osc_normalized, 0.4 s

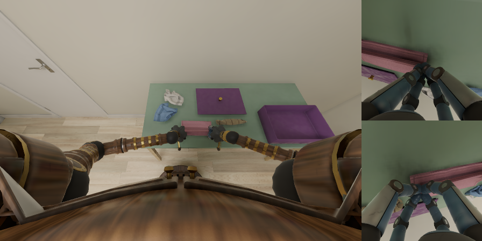R 489 -256 841, 49 23 -84, 61 60 52, 2, tips 0 -12 175, 10 -2 173, -2 10 173, -11 -1 174. L 490 -10 845, 49 -22 -84, -62 59 -52, 0, tips 0 10 183, 7 -1 182, -6 -4 181, -13 6 181. Base. Head 0 62. Camera 99 -2 1786, 47 0 -88, 0 -100 0

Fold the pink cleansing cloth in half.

[-0.051, 0.001, -0.060, 0.004, -0.051, -0.014, 1.00, 0.000, 0.000, 0.000, 0.000, 0.000, 0.000, 0.000, 0.000, 0.000, 0.000, 0.000, 0.000, -0.048, -0.005, -0.062, -0.002, -0.050, 0.007, 1.00, 0.000, 0.000, 0.000, 0.000, 0.000, 0.000, 0.000, 0.000, 0.000, 0.000, 0.000, 0.000, 0.000, 0.000, 0.000, 0.000, 0.000]
